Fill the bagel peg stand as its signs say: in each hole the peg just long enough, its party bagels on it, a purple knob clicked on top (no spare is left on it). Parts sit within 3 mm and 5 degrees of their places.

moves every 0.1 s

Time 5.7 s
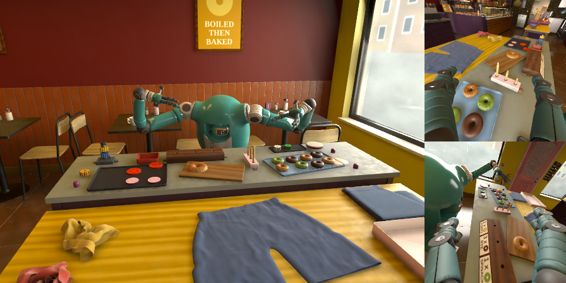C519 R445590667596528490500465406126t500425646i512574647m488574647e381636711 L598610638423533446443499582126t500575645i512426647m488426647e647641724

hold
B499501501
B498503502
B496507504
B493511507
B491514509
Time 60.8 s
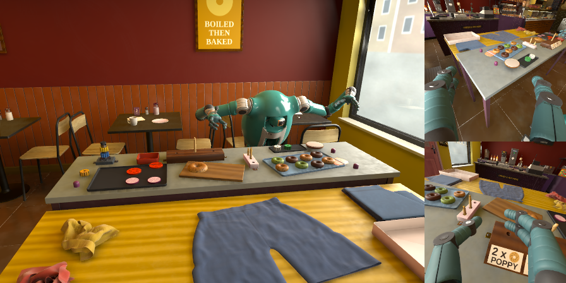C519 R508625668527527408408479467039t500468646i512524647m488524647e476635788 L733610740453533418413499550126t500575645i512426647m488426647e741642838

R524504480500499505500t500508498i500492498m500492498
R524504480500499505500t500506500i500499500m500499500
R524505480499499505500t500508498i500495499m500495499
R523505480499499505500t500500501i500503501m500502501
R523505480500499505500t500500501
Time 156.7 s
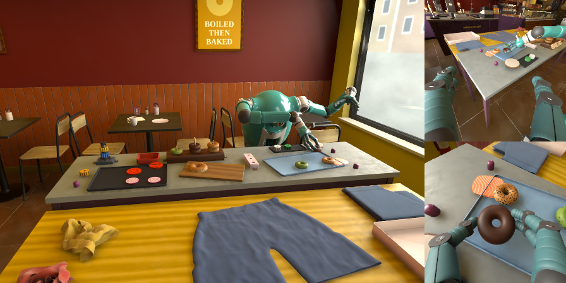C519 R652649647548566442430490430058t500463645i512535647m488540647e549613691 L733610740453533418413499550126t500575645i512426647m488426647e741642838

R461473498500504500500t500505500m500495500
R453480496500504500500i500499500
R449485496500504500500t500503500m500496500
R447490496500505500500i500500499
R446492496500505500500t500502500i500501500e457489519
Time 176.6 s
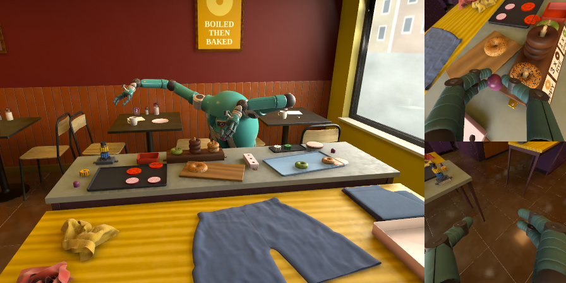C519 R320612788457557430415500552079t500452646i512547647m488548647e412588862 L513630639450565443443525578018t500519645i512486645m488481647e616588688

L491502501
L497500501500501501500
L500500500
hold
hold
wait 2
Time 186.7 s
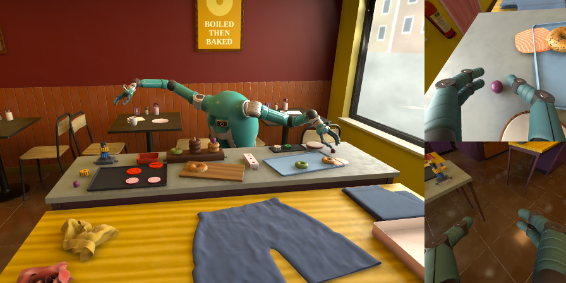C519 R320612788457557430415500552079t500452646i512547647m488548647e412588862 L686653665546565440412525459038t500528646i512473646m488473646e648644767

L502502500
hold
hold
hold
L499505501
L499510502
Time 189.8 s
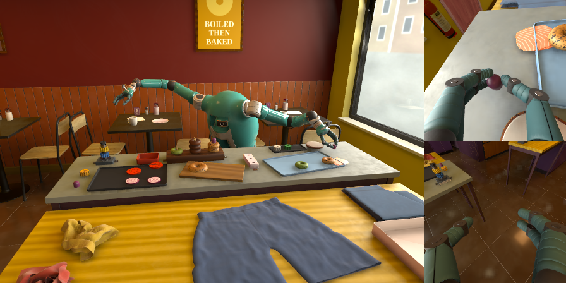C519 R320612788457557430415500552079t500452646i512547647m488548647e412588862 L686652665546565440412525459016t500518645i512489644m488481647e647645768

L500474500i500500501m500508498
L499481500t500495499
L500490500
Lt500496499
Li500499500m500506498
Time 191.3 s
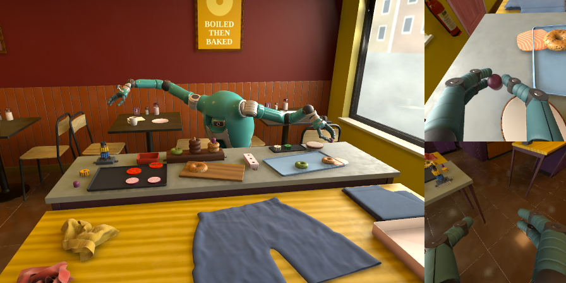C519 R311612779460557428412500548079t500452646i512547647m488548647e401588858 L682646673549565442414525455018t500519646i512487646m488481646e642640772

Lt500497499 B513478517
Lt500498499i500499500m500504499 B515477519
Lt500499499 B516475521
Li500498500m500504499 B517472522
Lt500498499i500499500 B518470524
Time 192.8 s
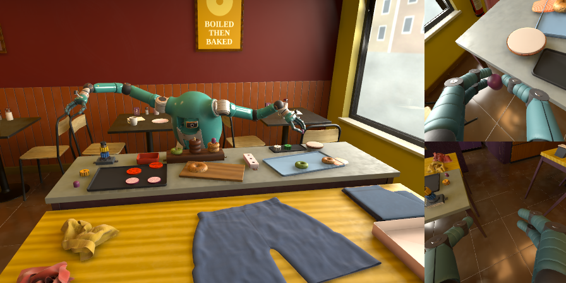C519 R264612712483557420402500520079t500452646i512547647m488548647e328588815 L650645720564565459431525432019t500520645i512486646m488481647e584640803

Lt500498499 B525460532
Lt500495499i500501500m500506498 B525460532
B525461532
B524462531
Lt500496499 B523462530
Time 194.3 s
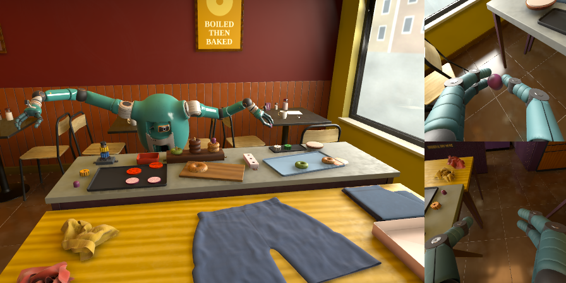C519 R238612630509557419401500489079t500452646i512547647m488548647e267588747 L604645756573565480455525414019t500520646i512485646m488481647e514640815

Lm500505499 B512479517
Lm500505498 B511482515
Lt500497499 B510484513
Lt500498499i500499500 B508486510
Lm500504499 B507489508
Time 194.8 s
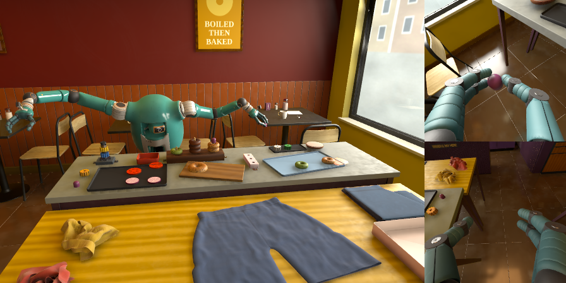C519 R237612617512557419401500485079t500452646i512547647m488548647e259588734 L596645760574565484459525412019t500519646i512486646m488481647e502640815

B505492507
Lt500495499i500501500m500505499 B503494505
Lm500506498
Lt500495498i500502499
Lt500496499i500501500
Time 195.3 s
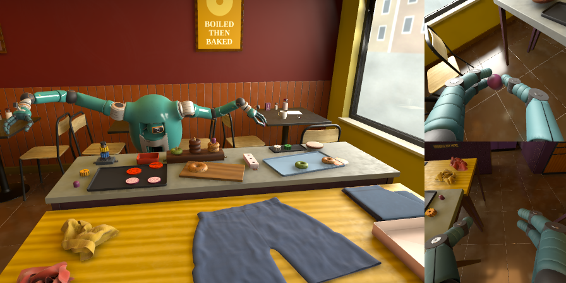C519 R236612614514557419401500483079t500452646i512547647m488548647e257588730 L593645762575565485461525411018t500519646i512487646m488481647e499640814

Lt500497499m500505499
Li500499500
Li500499500
Lt500498499
Lm500504499
hold
Lt500497499m500505498
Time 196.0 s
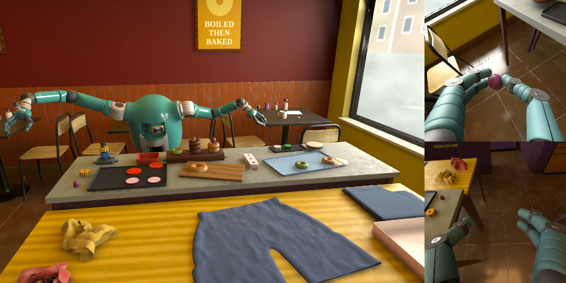C519 R236612614514557419401500483079t500452646i512547647m488548647e257588730 L593645762574565485461525411019t500520645i512486646m488481647e499640815

Lt500496499m500506498
L500496500i500501500
L499488499t500495499
L493481494500503500500
L484477484500508500500
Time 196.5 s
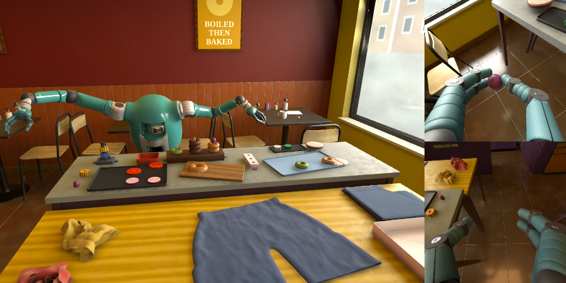C519 R236612614514557419401500483079t500452646i512547647m488548647e257588730 L591640760574565483458525413018t500519646i512487646m488481647e500637815

L476478475500513500500t500496499i500499500m500505499
L469484469500516500500t500497499m500504499
L465489465500517500500t500498499e498500502
L464492464500518500500i500499501m500504499e500504499
L463494462500519500500
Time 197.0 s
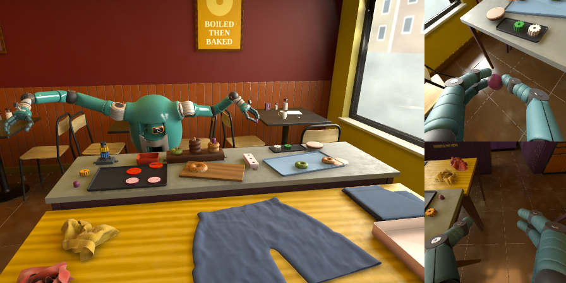C519 R236613614514557419401500483079t500452646i512547647m488548647e257588730 L575633744567565464436525427019t500519646i512486646m488481647e499635816

L463495462500519500500
L463496462500519500500m500505499
L463496462500519501500m500504499
L463495462499519501500
L463495462499519500500
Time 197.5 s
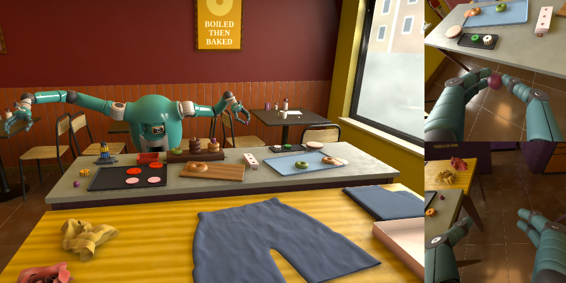C519 R236612614514557419401500483079t500452646i512547647m488548647e257588730 L553630721548565441413525457019t500520646i512485646m488481647e503634813

L463495462500519500500
L463496462500519500500
L463496462500519500500
L464496462500519501500
L463495461500519501500t500498500
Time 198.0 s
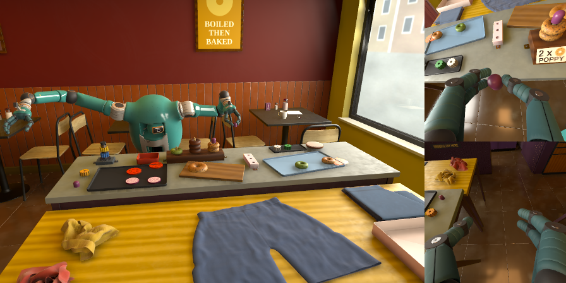C519 R236612614514557419401500483079t500452646i512547647m488548647e257588730 L532628700525565428404525489019t500520646i512485646m488481647e512631805

L463495461499519500500
L463495461499519500500
L464495461500519500500t500498499i500499500m500503499
L464495461500519500500
L463495461500519500500
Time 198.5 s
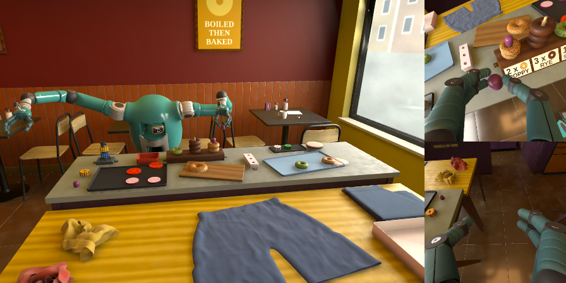C519 R236612614514557419401500483079t500452646i512547647m488548647e257588730 L511625679498565424406525524020t500520646i512485647m488481647e524625788

L463496462500518500500
L463496461499518500500t500497499m500504499
L463496461499519500500i500501500
L463497461500519500500t500496499i500501499
L465498462500518500500
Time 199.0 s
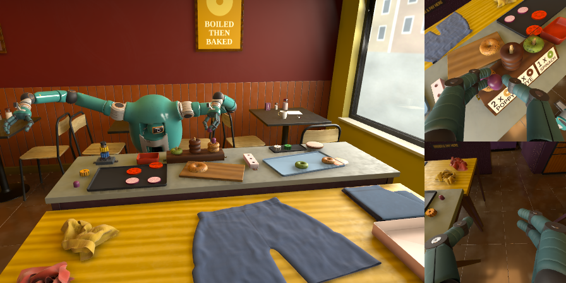C519 R236612614514557419401500483079t500452646i512547647m488548647e257588730 L493623660475566429418525552020t500520646i512485646m488481647e532614766

L468500465499516500500
L474501472499513501500t500497499
L482502481499509501500
L490502489499505500500
L496501496500502500500
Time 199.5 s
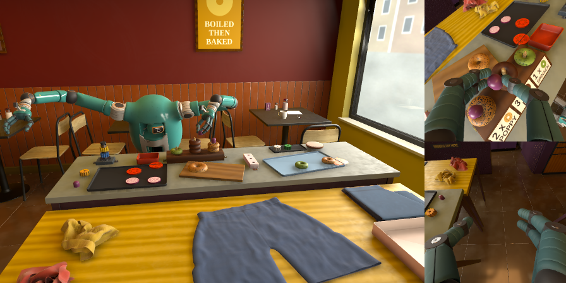C519 R236612614514557419401500483079t500452646i512547647m488548647e257588730 L480624647460565435431525568019t500519646i512486646m488481647e532604752

Lm500505498
hold
hold
Lt500496499i500501500
Lt500495499m500506499
hold
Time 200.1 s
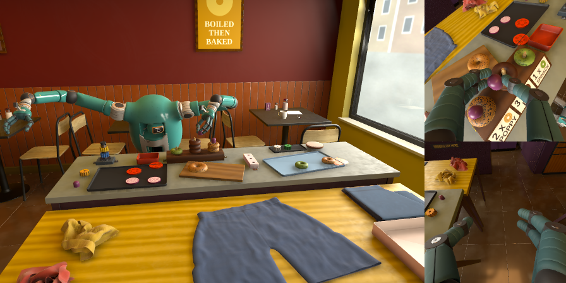C519 R236612614514557419401500483079t500452646i512547647m488548647e257588730 L480624647460565436431525568018t500519646i512486646m488481647e532603751

hold
Lt500497499m500505498
Lt500498499i500499500
L496501498t500499500i500498501m500504499
L489501495
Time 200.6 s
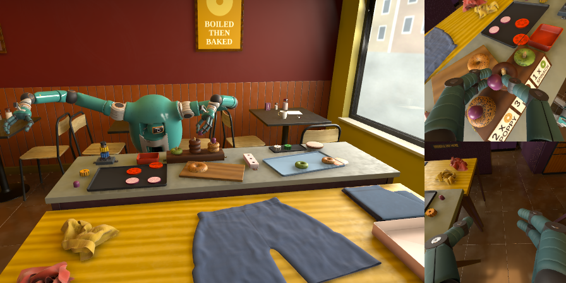C519 R236612614514557419401500483079t500452646i512547647m488548647e257588730 L479624647460565435431525568019t500519646i512486646m488481647e532603751

L484502492t500498499
L481502490
L484504492t500498499m500503499
L491505495
L497506498
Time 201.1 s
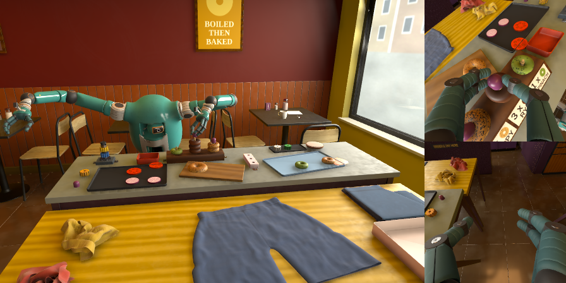C519 R236612614514557419401500483079t500452646i512547647m488548647e257588730 L472626643460565436431525568020t500520646i512485646m488481647e531598745

L500507500m500504499
L500507501
L500506500t500497499
L500504500
L500502500
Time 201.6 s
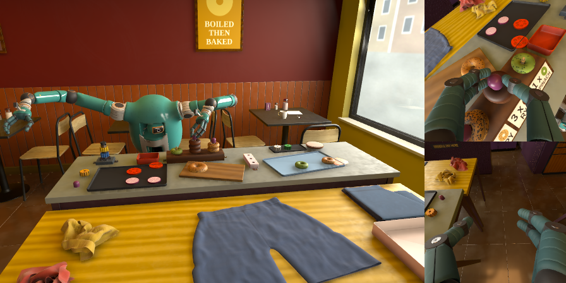C519 R236612614514557419401500483079t500452646i512547647m488548647e257588730 L471629643460565435431525568020t500520646i512485646m488481647e531598745

hold
hold
Lt500499500m500502500
Lt500501500m500501500
Lt500502500i500498500m500499500
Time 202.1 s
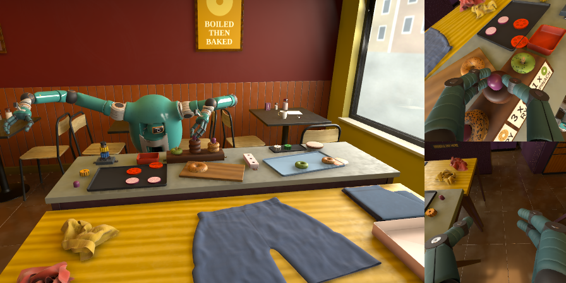C519 R236612614514557419401500483079t500452646i512547647m488548647e257588730 L471629643460565436431525568020t500520646i512485646m488480648e531598745

Lt500503500i500497500m500497500
Lt500504500i500495500m500496500
Li500493500m500496500
Lm500498499
hold
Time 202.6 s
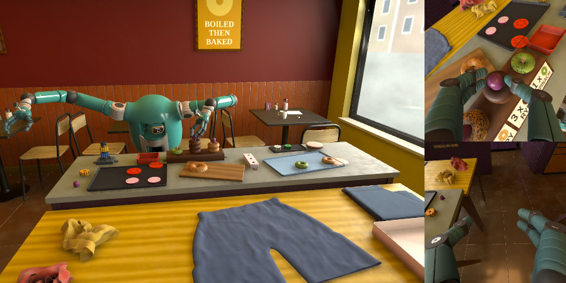C519 R236612614514557419401500483079t500452646i512547647m488548647e257588730 L471629643460565436431525568030t500525646i512478646m488476647e531598745

hold
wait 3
L501499500501500501500
L501497499503500503500
L501495499505500505500
L501493499508500508500
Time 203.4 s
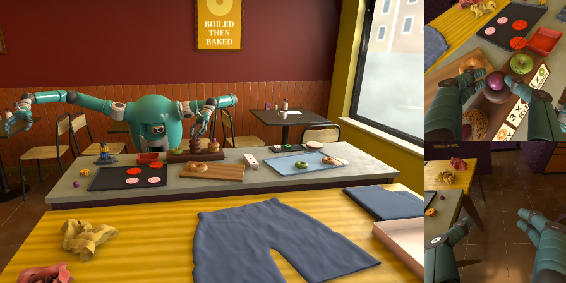C519 R236612614514557419401500483079t500452646i512547647m488548647e257588730 L472628642457566438430519569031t500525646i512476646m488476647e531598745

L501490499509500510500
L501489499510501511500
L505490496509501509500
L511493491507500506500
L512497490504500504500
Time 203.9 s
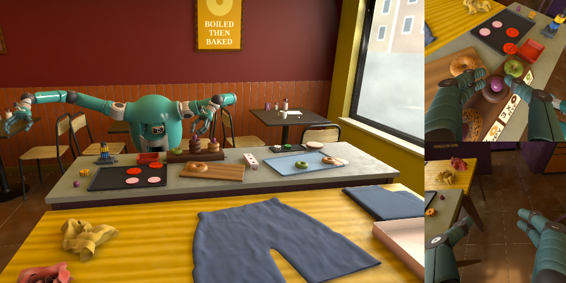C519 R236612614514557419401500483079t500452646i512547647m488548647e257588730 L474623641446567449429496570031t500525646i512476646m488476647e529594740

L510502493
L506505496
L503507498
L501508499
L501508499
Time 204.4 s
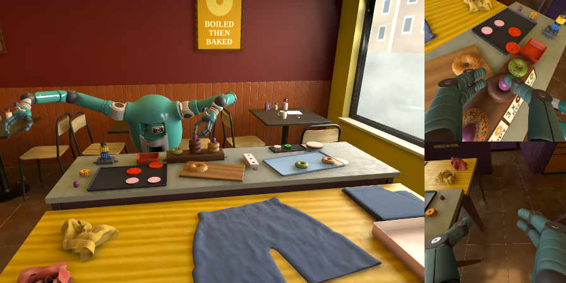C519 R236612614514557419401500483079t500452646i512547647m488548647e257588730 L477625638445567450429494571032t500525646i512476646m488476647e529594739

L501507500
L501506500
hold
hold
hold
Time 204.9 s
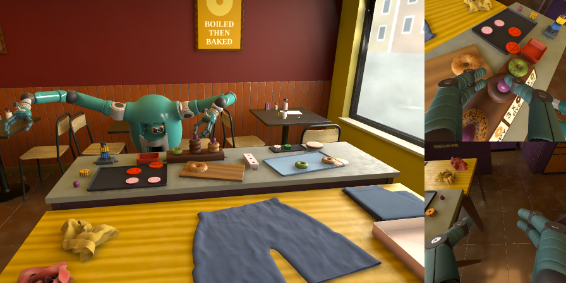C519 R236612614514557419401500483079t500452646i512547647m488548647e257588730 L477626638444566450429493570032t500525646i512476646m488476647e529594739

hold
hold
hold
L500501500
L500498500
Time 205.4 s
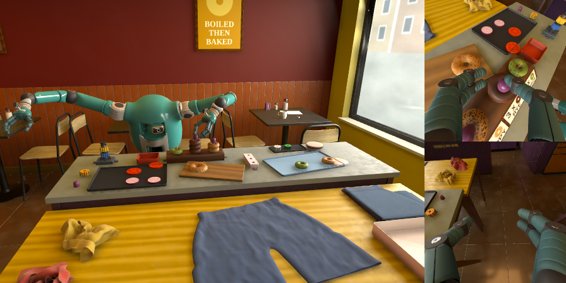C519 R236612614514557419401500483079t500452646i512547647m488548647e257588730 L477626638444567450429493570032t500525646i512476646m488476647e529594739

L502496500
L503495499
hold
hold
hold
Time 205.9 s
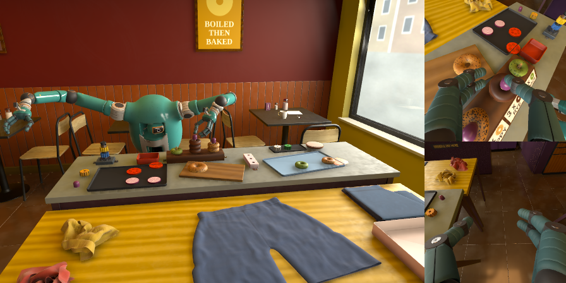C519 R236612614514557419401500483079t500452646i512547647m488548647e257588730 L478625638445567450429494570032t500525646i512476646m488476647e529593739

L500503500
L501505500
L501506500
L500508500
L499510500
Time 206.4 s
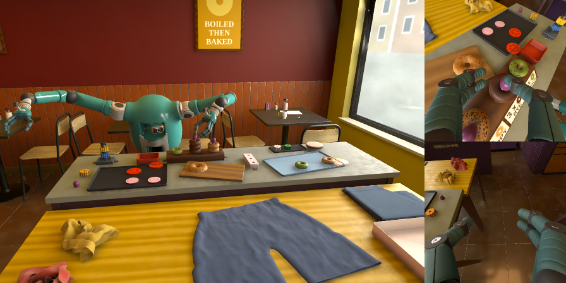C519 R236612614514557419401500483079t500452646i512547647m488548647e257588730 L477626638444566450429494570031t500524645i512476646m488476647e529594739

L500511500
hold
L501511500
Lt500502501
hold
hold
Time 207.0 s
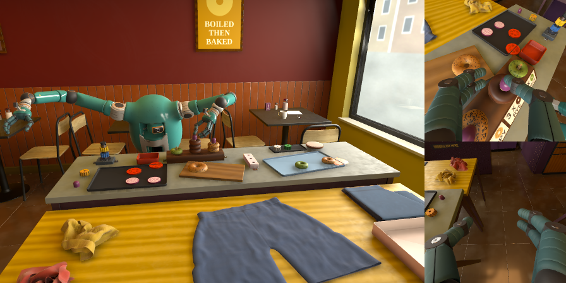C519 R236612614514557419401500483079t500452646i512547647m488548647e257588730 L477626638444565450429493570031t500524645i512476646m488476647e529594739

L502513499t500502501
L502516499
L502517500
L502519501
hold
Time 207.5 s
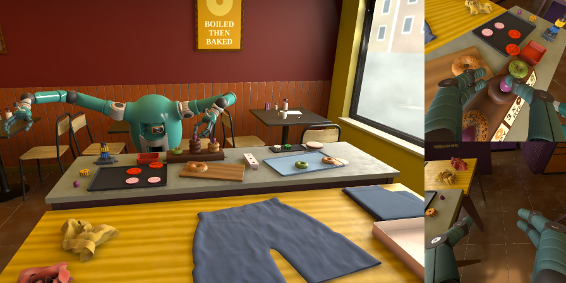C519 R236612614514557419401500483079t500452646i512547647m488548647e257588730 L477626638443565449429493570032t500526645i512476646m488476647e529594739

hold
L503522499
L503524499
L503524500
Lt500499502
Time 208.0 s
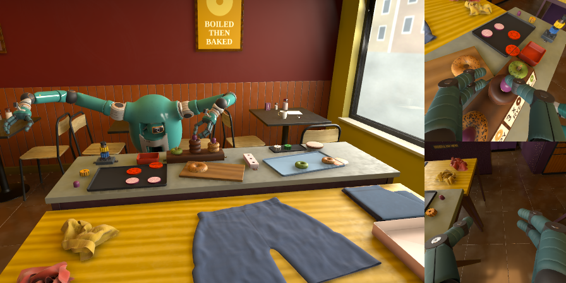C519 R236612614514557419401500483079t500452646i512547647m488548647e257588730 L477626638442564449429492570033t500526645i512476646m488476647e529594739

hold
hold
R508502494t500509500i500491500m500493499 L503517500
R516505489501499501500t500513500i500488500m500489499 L503509500
R527509484501498502500i500488500m500489500 L502498499
R534512480501497503500t500511500i500488500m500488500 L502488499t500499501
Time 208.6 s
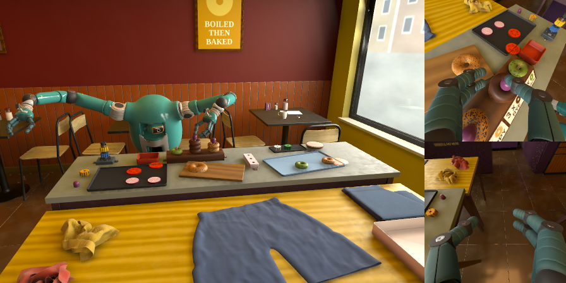C519 R242615611514558420402499482058t500463646i512537647m488539646e257588729 L478626638443566451429492570032t500525646i512476646m488476647e529594739

R539514477501496503500t500503500i500494500m500492500 L509479499498498498500
R542516476501496504500t500507498i500495499m500495499 L519476500497497499500t500500499
R544516475501497504500t500504500i500497500m500497500 L530480500496496500500e502502509
R545516474501497503500t500505500i500497500m500497500 L539485499496495501500e503505511
R545517474500496503500t500513497i500490498m500490498 L546489499495494501500
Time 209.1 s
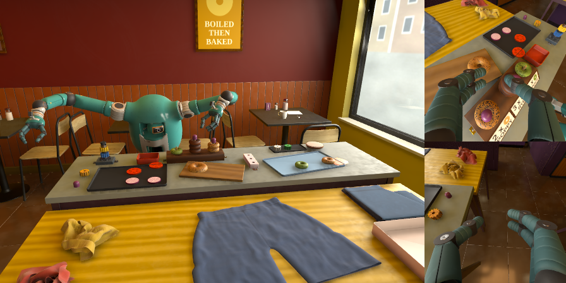C519 R265623598515560422403493476041t500471645i512529646m488530646e258590719 L490615637447564444425496566032t500525646i512476646m488476647e530595742

R544518474500496504500t500502500i500498500m500498500 L547490499495494501500
R544516474501497504500t500498501m500500501 L544493499495494501500
R544517475501497504500 L538497499496495501500
R544517475500497503500e511509466 L529500499497496501500
R543517475500497503500e513510466 L518502499498498500500
